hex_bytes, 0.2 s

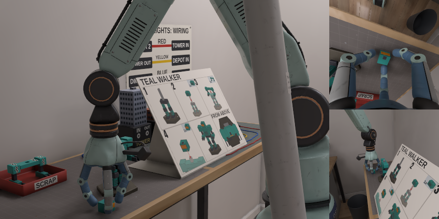R -130 348 819, 0 100 0, -73 0 -68, 45, tips 0 -30 146, 27 15 146, -27 15 146. Base. Camera 370, 0 17 98, 100 1 0

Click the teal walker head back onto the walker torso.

800800800800800800C278008738017D07E28048347E9806800800800
